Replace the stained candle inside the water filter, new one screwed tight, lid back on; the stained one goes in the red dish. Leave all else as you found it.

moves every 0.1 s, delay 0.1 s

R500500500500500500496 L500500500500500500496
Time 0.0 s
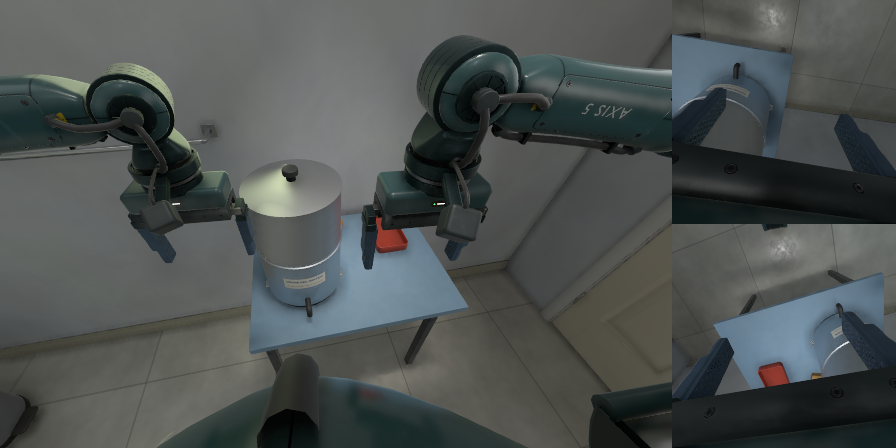C543 R525570308500600500401500487110e599525305 L451576314499600500401499486110e386519276

R504497506500507500500 L506496502
R510492515500519500492 L515489505500500500489
R517486525500532500500 L526482508
R522481532500542500493 L534476511500500500492
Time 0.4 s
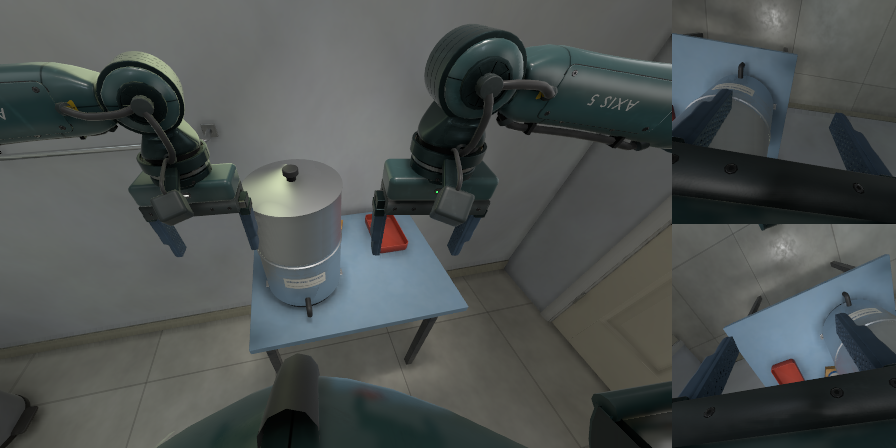C543 R529567314500600500401500514098e602524303 L457572316499600500401499486099e391516280

R524479536500546500500 L541471513
R524478538500548500493e507490491 L545468515500500499491e542480520
R525478539500550500500e505489492 L547467516e545480518
R526478538500550500493e502490495 L547467515500500500492e547482515
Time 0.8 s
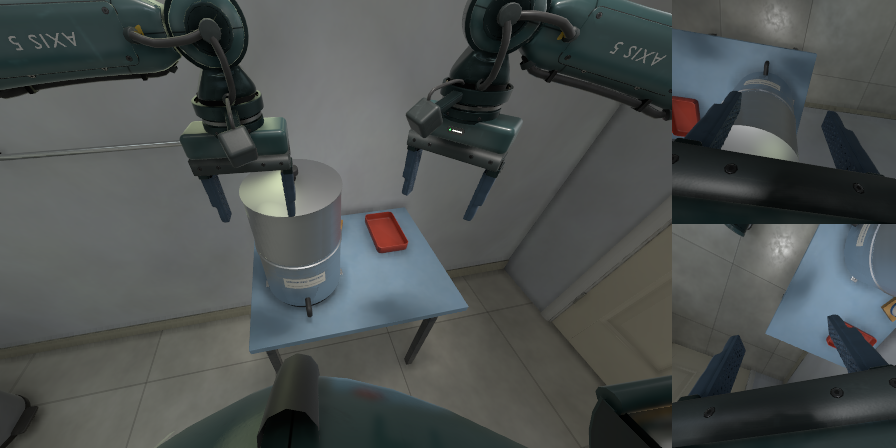C543 R539559328500600500429500570084e605522300 L473560322500600500401500486082e404510287

R525478538500549500500 L546468515e548485513
R525477538500549500494 L545469515500500499495e549487509
R523479537500547499500e492486501 L541472513
R522481533500543499497e490480499 L534476511500500500497
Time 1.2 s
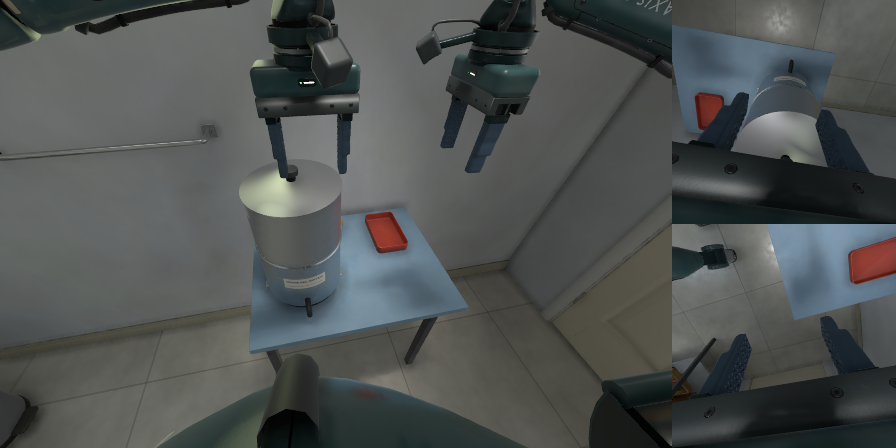C543 R551548347500600499504501600071e603516299 L495545329500600500401500486069e430502293

R517484527501535499500e491482499 L526481509
R513488521501527500500 L520486507
R507493513501516500500 L512492504
R503498505 L504497502
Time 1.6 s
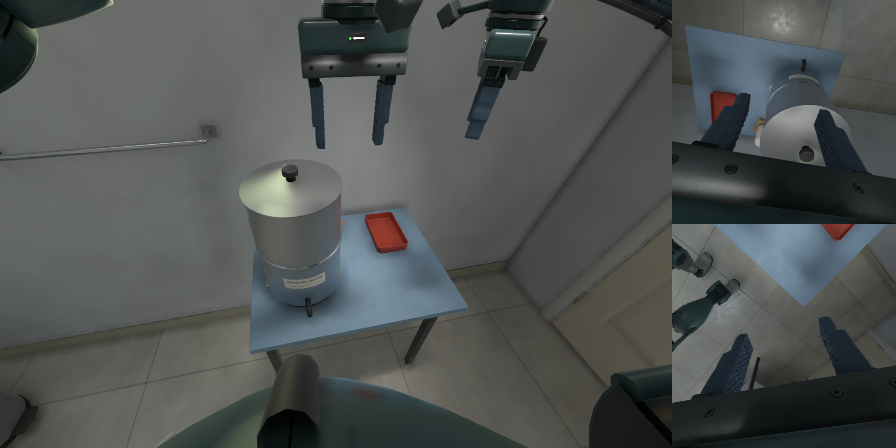C543 R557543356499600500544500590068e600511299 L504538332499600499401499486066e442501294

L500499501
hold
R500500500500500500500
R500502500 L500503500
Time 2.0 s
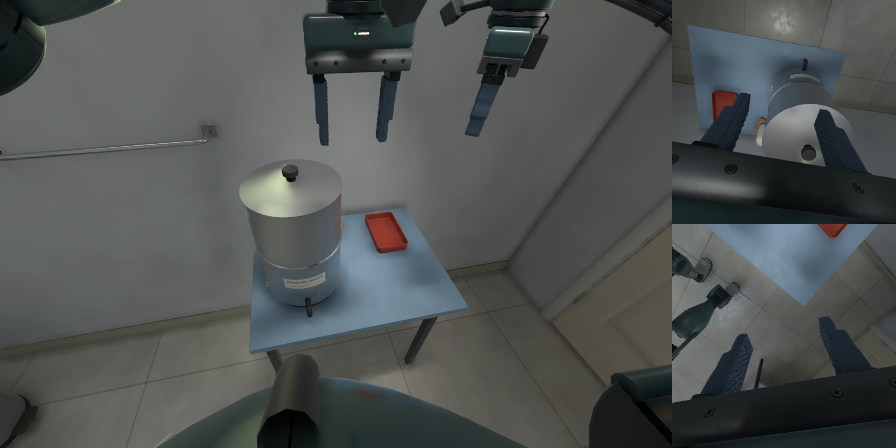C543 R557543356500600500545500590068e600511299 L504538332500600500401500486066e443501294

R500508500e499507500 L500509500e498509500
R500516500e499516500 L500516500e499517500
R500523500e500521500 L500522500e498522500
R500525500e501522500 L500525500e497522501
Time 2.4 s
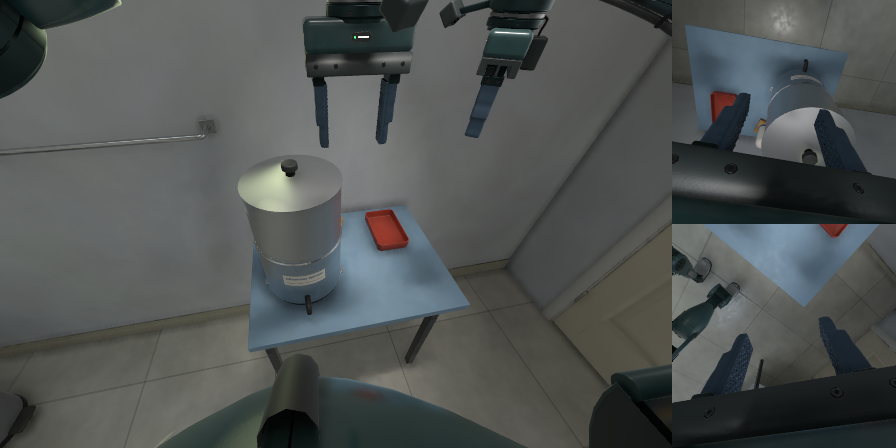C543 R557543356500600500545500589068e600510299 L504539332500600500401500486066e442500294

R500523500e501521500 L500523500e498521501
R500519500e500519500 L500519500e499519500
R500518500e499519500 L500518500e499518499
R500518500e499518500 L500518500e500518499
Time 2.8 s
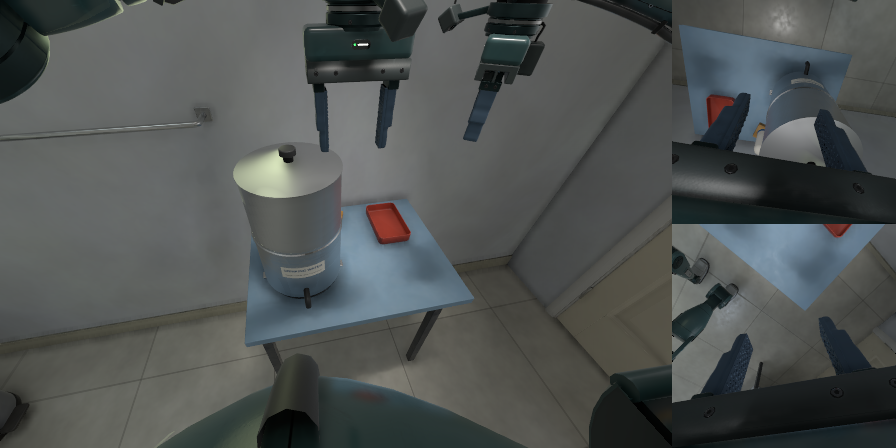C543 R557545356500600500545500589068e601511299 L504540332500600500401500486066e442501294

R500518500e499519500 L500518500e500519499
R500519500e499520500 L500519500e499520500
R500518500e499519500 L500518500e499519500
R500514500e498517500 L500513500e501517499
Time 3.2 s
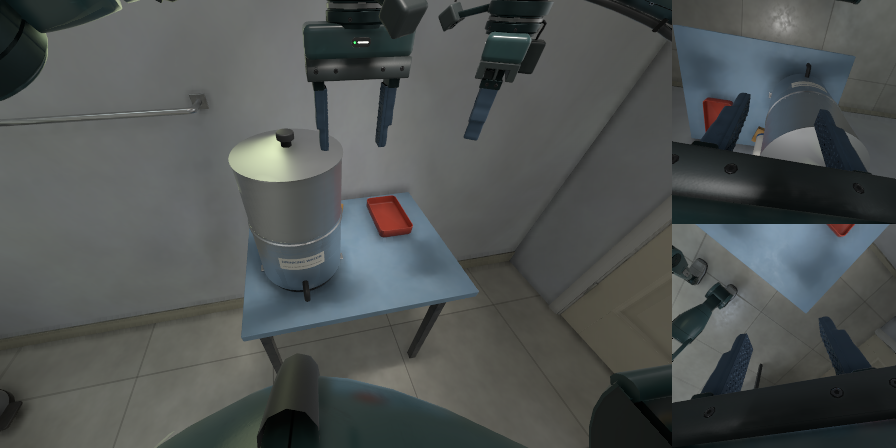C543 R557544356500600500545500589068e601511299 L504540332500600500401500486066e442501294

Re498509500 L500506500e501509498
L500501500
hold
hold
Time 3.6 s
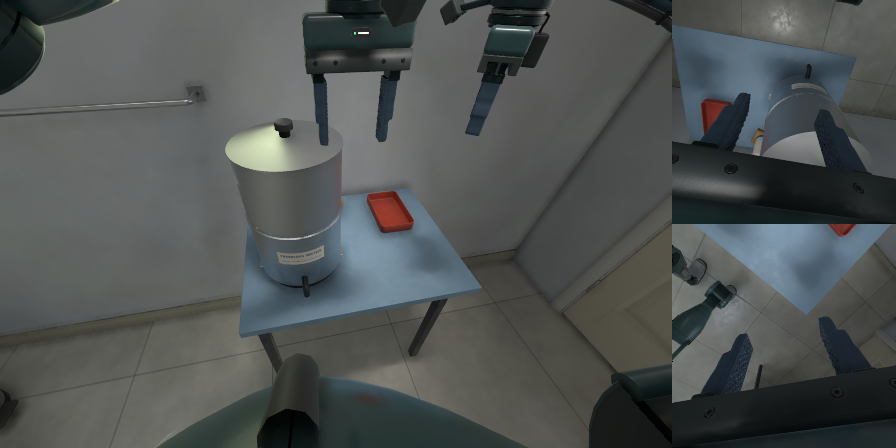C543 R557543356500600500545500589068e600511299 L504538332500600500401500486066e442501294

hold
B501500501
B507497508
B519491522
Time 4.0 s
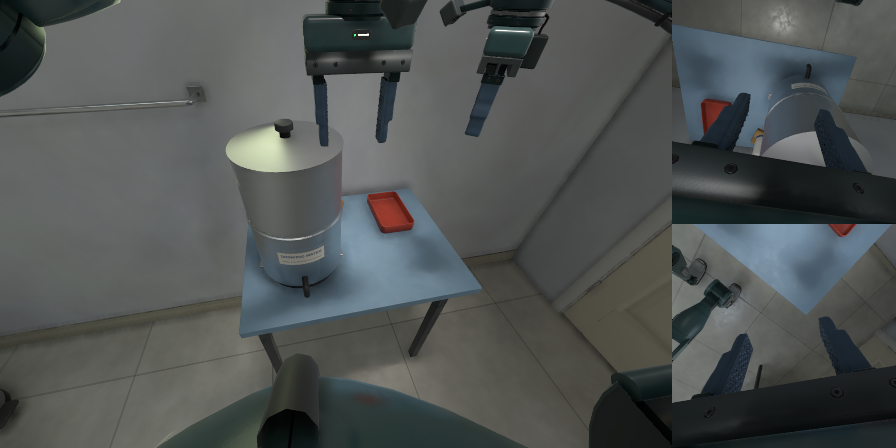C543 R557543356500600500545500589068e600511299 L504538332500600500401500486066e442501294

B533485538
B544481550
B551479557
B554478561
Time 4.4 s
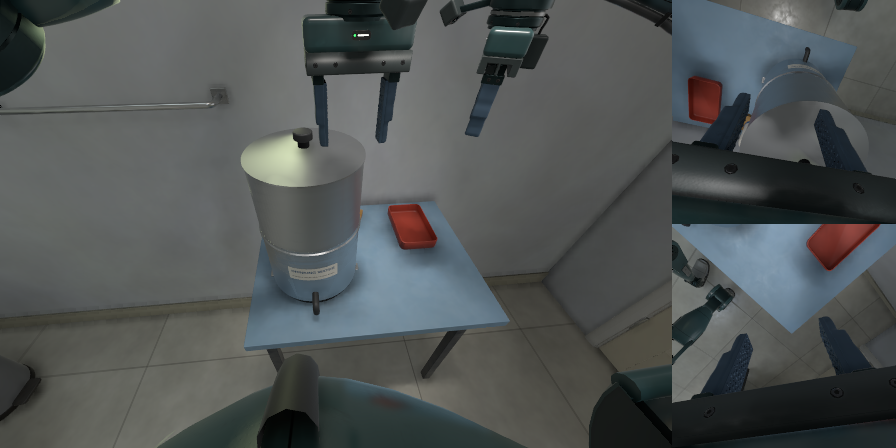C543 R557543356500600500545500589068e600511299 L504538332500600500401500486066e442501294

B552479559
B547481554
B537484543
B525489529
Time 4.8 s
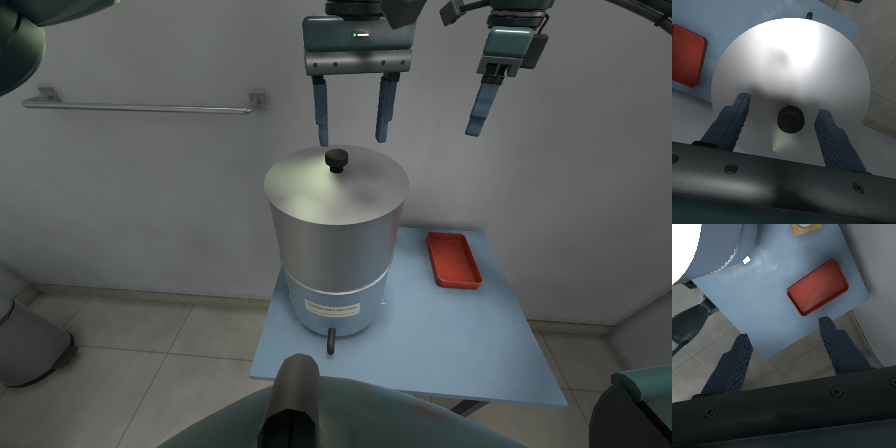C543 R557543356500600500545500589068e601511295 L504538332500600500401500486066e443501292

B512495513
hold
hold
hold
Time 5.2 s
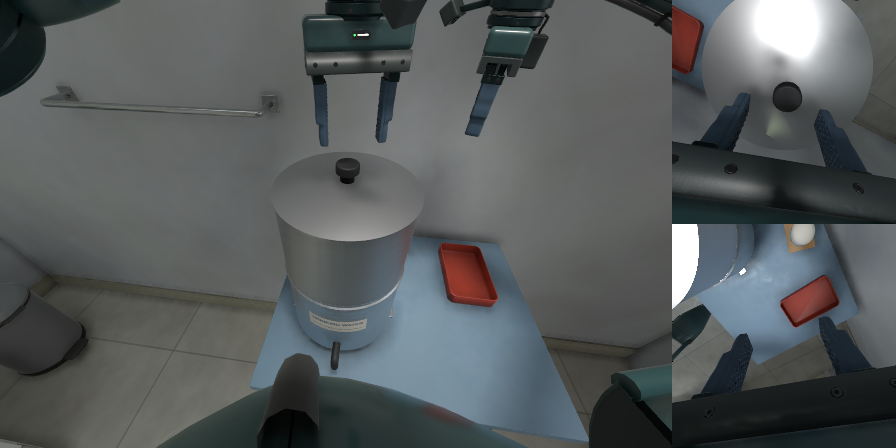C543 R557543356500600500545500589068e600511299 L504538332500600500401500486066e442501294

hold
hold
hold
R500500500500522500500 L497510502500500500493
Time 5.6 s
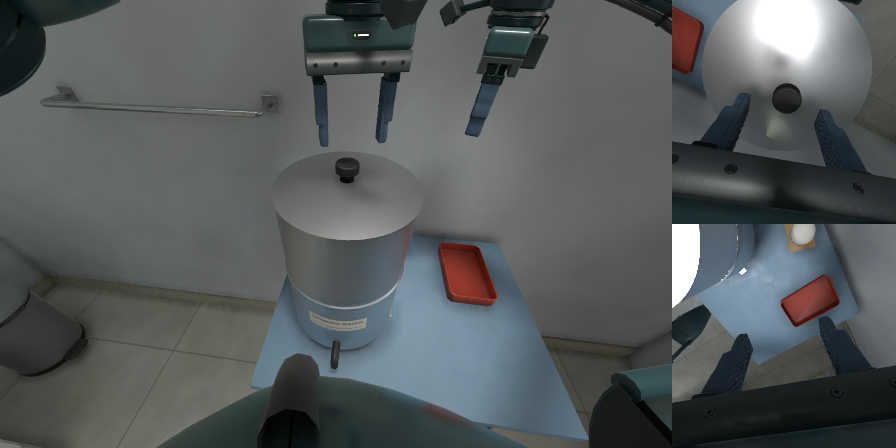C543 R557543356500600500545500589068e600511299 L504538332500600500401500486066e442501294

R500500500500545500500 L495520505500500500488
R500500500499553500500 L495525505
R500500500499553500500 L498524503500500499493
R500500500499554500500e499493497 L499522501
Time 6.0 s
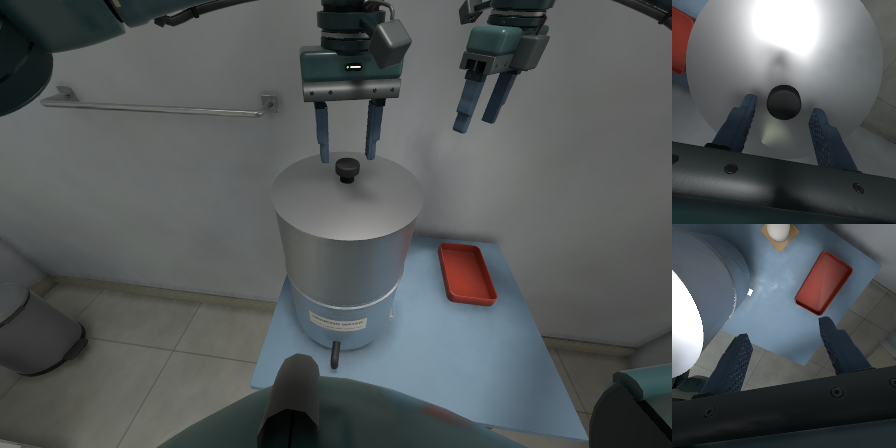C543 R557543356500600500593500537068e600510299 L502548334500600500401500486050e439505296

R500500500500550500500 L499518500
R500500500500531500500 L500510500
R500500500500512500500
R500500500
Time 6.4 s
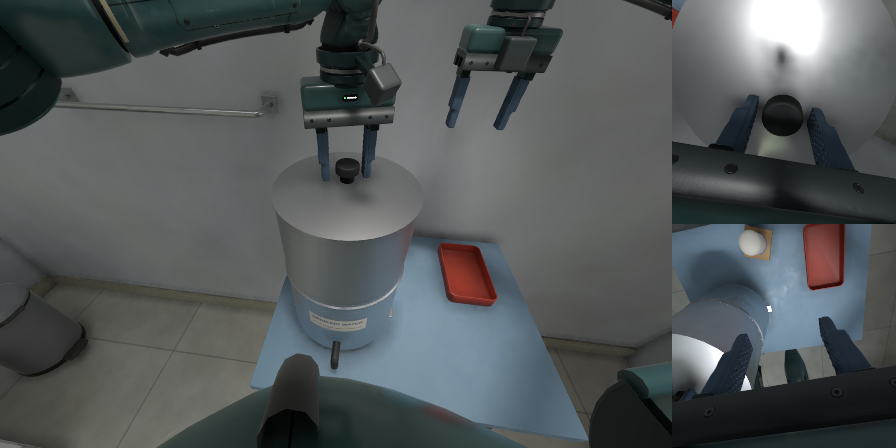C543 R557543356500600500600500491068e600508298 L502553334500600500401500486050e437507297

L500500500500500500460
L500500500500500500460
L500500500500500500460
L500500500500500500460
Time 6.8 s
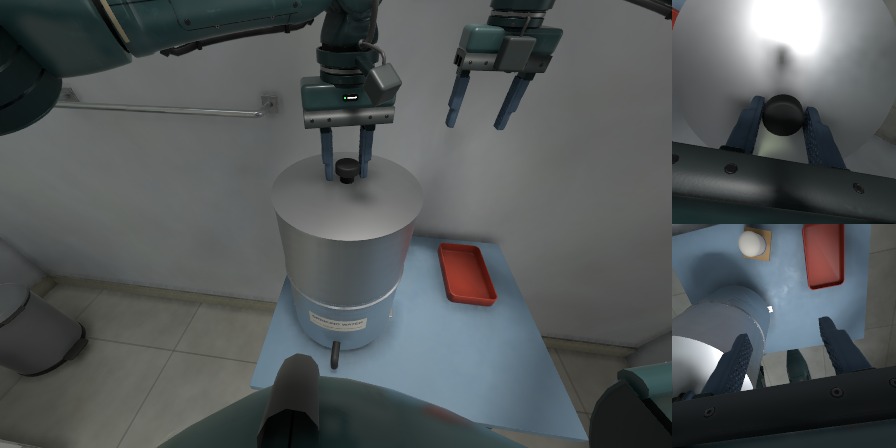C543 R557543356500600500599500490068e600508298 L502553334500600500401500486036e437507297

hold
hold
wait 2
R500500500499522500500 L500488500
R500500500499544500500 L498476500
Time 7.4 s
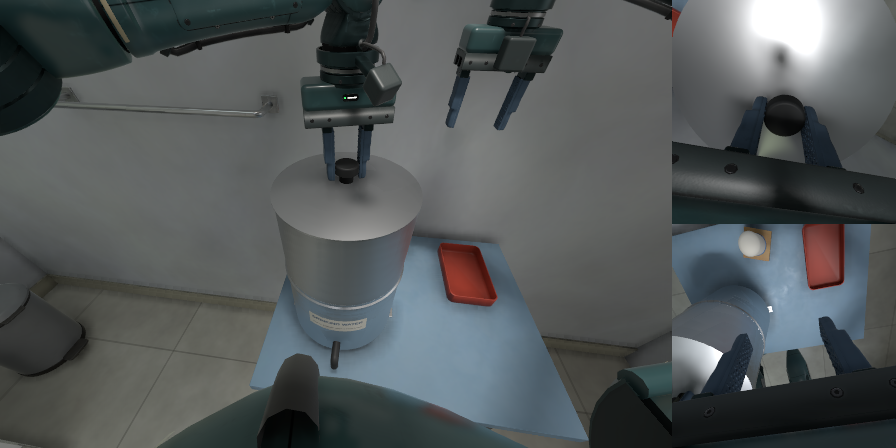C543 R557543356500600500597500477068e600508298 L502551334500600500401500486035e438507297

R500499500500552500500 L491472499
R500499500500553500500e498492497 L480475499
R499500500499553500500 L464485500
R499500500499552500500 L453494500
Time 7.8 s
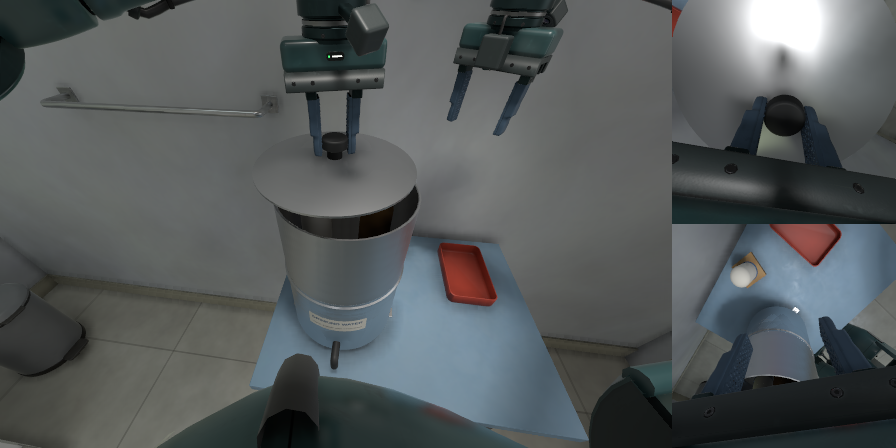C543 R557543356500600500553500415068e599505297 L494542334500600500401500486035e432503294

R500500500499553500500 L446499499e454500489
R500500500499550500500 L445500498500500501500e455500485
R500500499500531500500 L445499499
R500500499500511500500 L445499500
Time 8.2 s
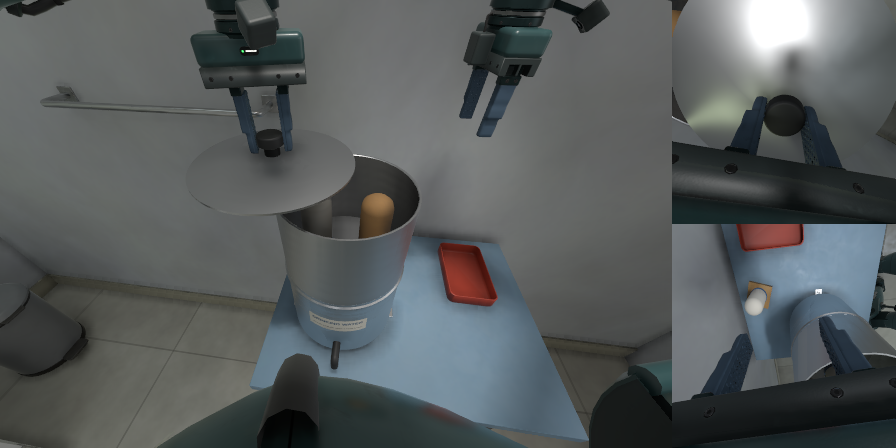C543 R557543356500600500490500401068e599503296 L470542333500600500401500486035e412504288

L445499499
L446499499
R500500500 L445499499e467507479
L447499499e471506478
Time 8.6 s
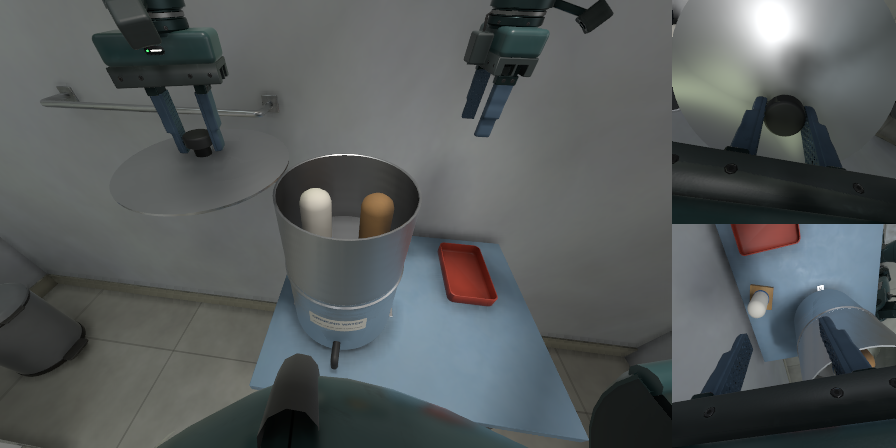C543 R557543356499600500489500401068e599503296 L449542333500600500401500486035e400507282

L451499499e475506480
L456499500
L466499500
L475499499e490501488
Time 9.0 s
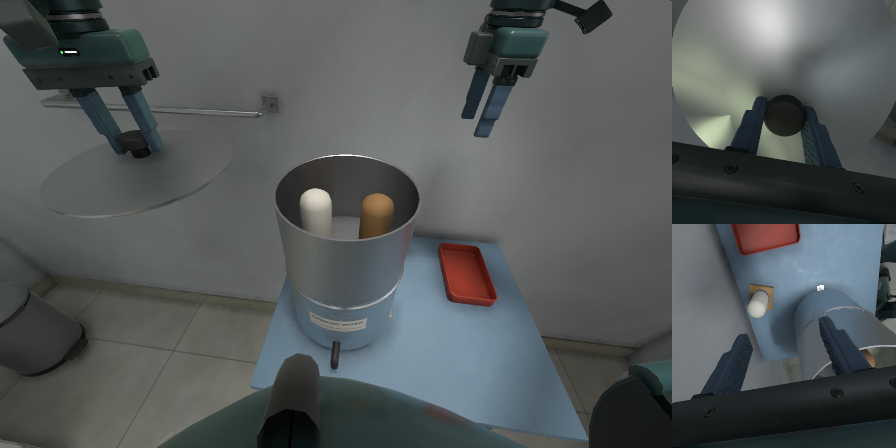C543 R557543356499600500489500401068e599503296 L427542332500600499401500486035e388511273

L488499499501500500500e495497492
L497498500
hold
hold
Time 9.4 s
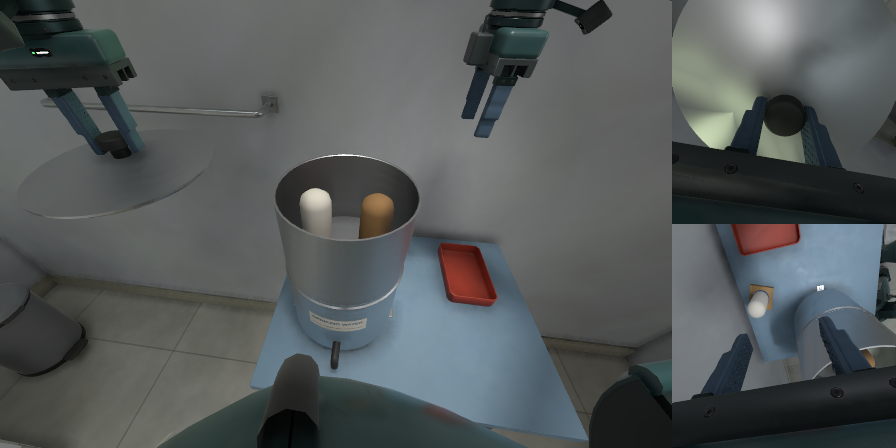C543 R557543356499600500489500401068e599503296 L424542332500600500401500486035e386510271

hold
hold
R500500499
L500499500
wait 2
R489501493500498500500
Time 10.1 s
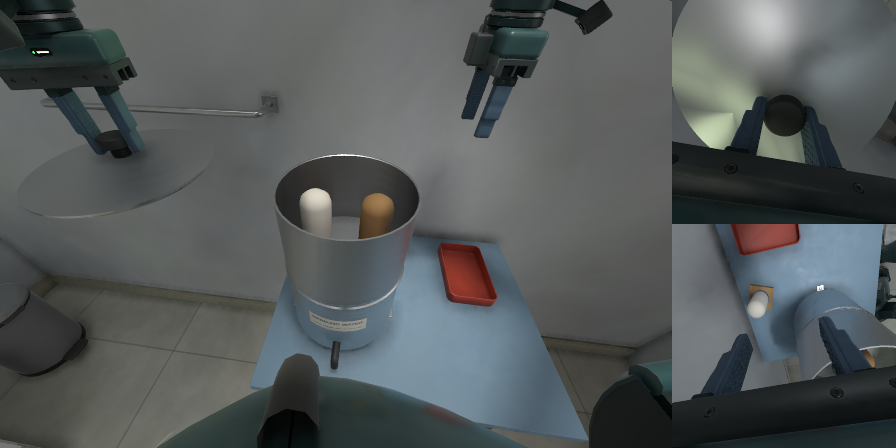C543 R557543356500600500489500401068e599503295 L424542332500600500401500486035e386510271

R476503486500496500500
R462504479500494499500
R453506473500492499500
R448507470500491500500e483490504
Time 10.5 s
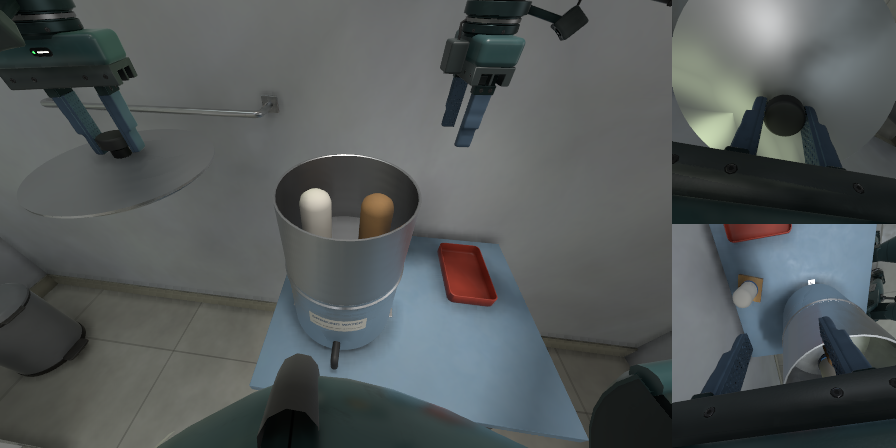C543 R545545349500600500496500400068e597502296 L424542332500600500401500486035e386510271

R448507470500491500500e479489506
R452507472499492500500e478491507
R459506476499493501500
R469505482500495501500
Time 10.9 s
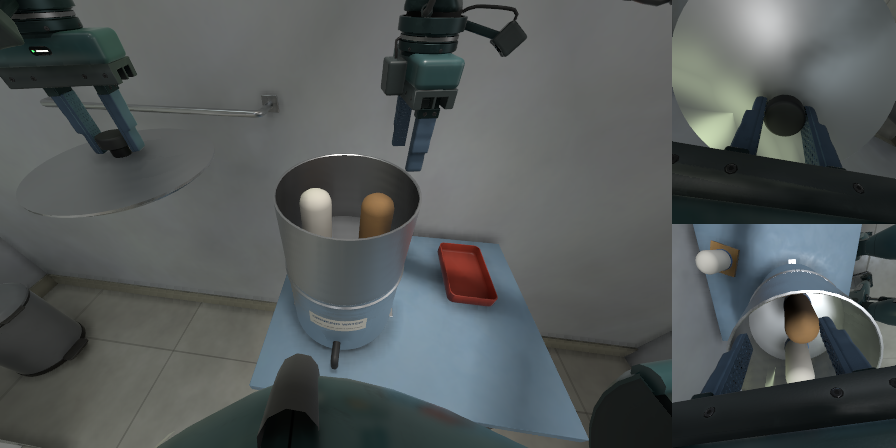C543 R522547335501600500510500400068e587497299 L424541332500600500401500486035e386510271

R478503487500496500500
R488501493
hold
hold
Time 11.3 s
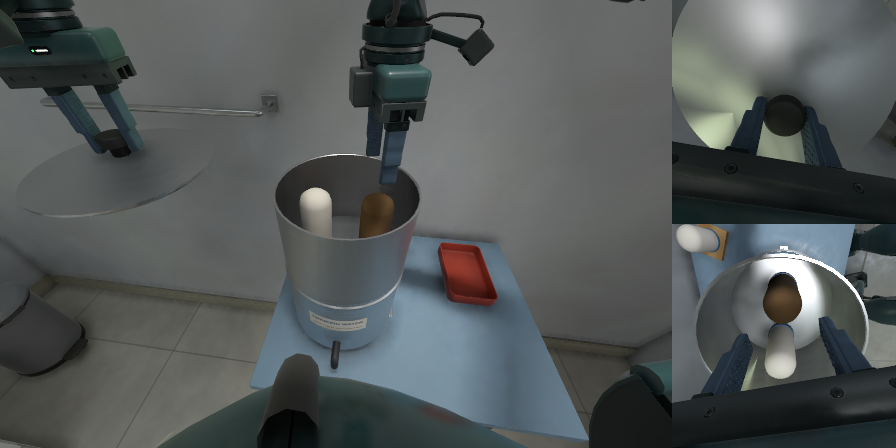C543 R515548332501600500514500401068e583496300 L424541332500600500401500486035e387510271

hold
hold
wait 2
R501500501
hold
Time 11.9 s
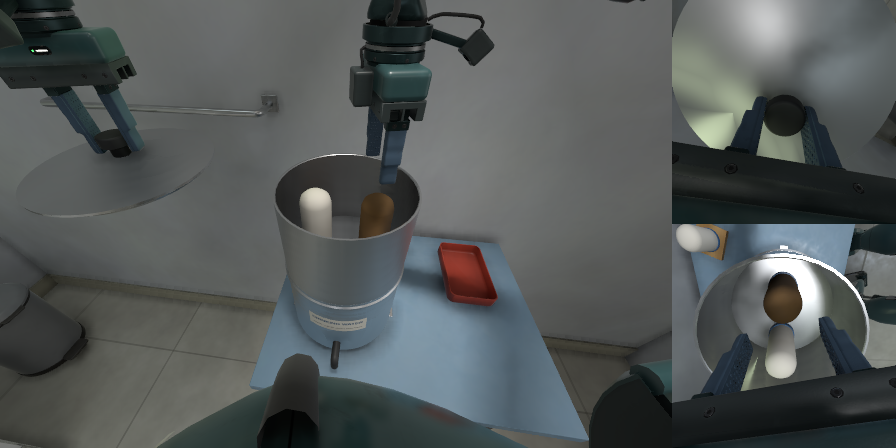C543 R516548332500600500513500401068e583496300 L424541332500600500401500486035e386510271

hold
hold
R501513500
R503526500
R503534500500502501500
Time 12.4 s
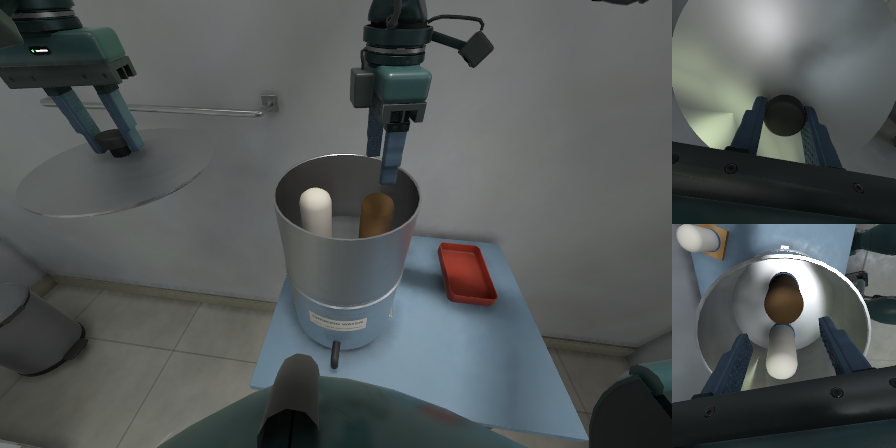C543 R516552332501600500513500401068e584498301 L424541332500600500401500486035e386510271

R502536500500504501497
R502536500500507500500
R501533500500509500500
R500529500500509500500
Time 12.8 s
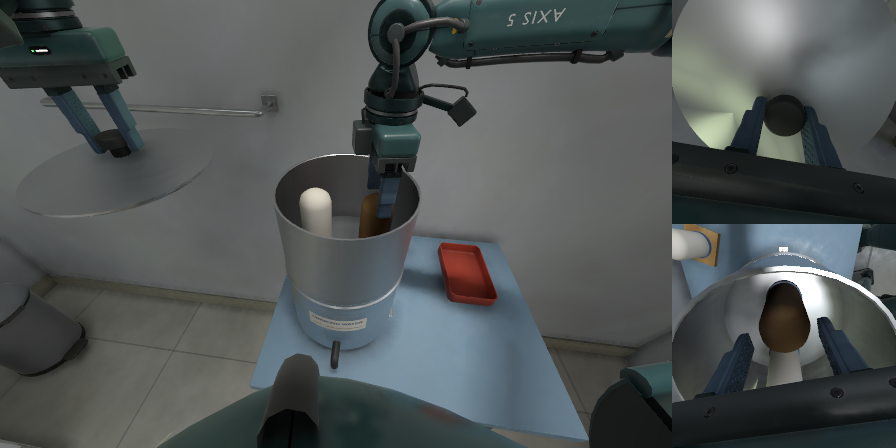C543 R517567332500600500506500400065e585503304 L424541332500600500401500486035e386510271

R500523500500507500500
R500513500500504500500
hold
hold
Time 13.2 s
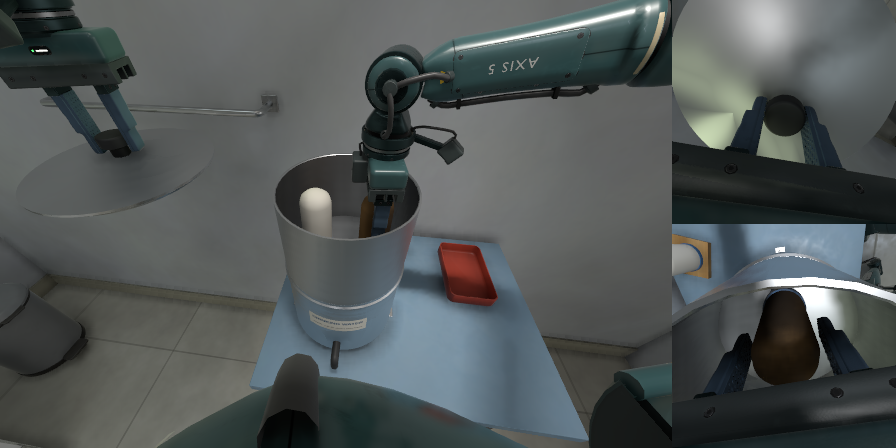C543 R517575332500600500497500400065e585505305 L424541332500600500401500486035e386510271

R500499500500500500460
R500499500500500500460
R500500500500500500460
R500500501500500500460
